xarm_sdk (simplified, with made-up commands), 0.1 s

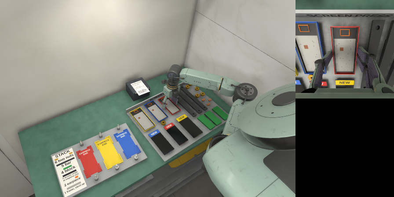R 715 -138 33, 0 0 -100, 4 -100 0, 70. Base. Camera 62 479 1021, 56 -39 -73, -53 -84 4
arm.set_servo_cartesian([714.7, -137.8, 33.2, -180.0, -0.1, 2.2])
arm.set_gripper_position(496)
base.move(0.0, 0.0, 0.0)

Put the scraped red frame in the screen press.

arm.set_servo_cartesian([714.2, -137.6, 33.4, -180.0, -0.1, 2.2])
arm.set_gripper_position(462)
base.move(0.0, -0.1, 0.0)
